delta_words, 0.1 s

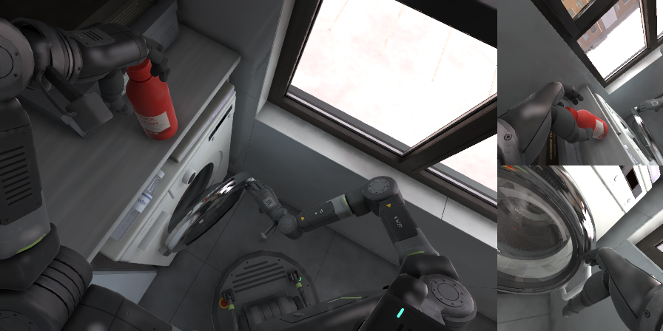R 135 1085 268, -20 94 29, -52 -35 78, 96, tips 15 -12 123, 21 106 124, 4 106 125, -12 107 122, -28 101 104. L -126 382 264, 7 99 10, -56 12 -82, 60, tips 15 -9 124, 24 -85 126, 6 -84 125, -10 -41 66, -21 -39 59. Camera 1699, 10 93 35, 99 -10 0

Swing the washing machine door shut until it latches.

R left 27 down 1 away 36 tipaway 2 ccw 2 tipleft 1t500500500i500500500m500500500r500500500l499503498 L right 0 close 1t500500500i500500500m500500500r500500500l500500500
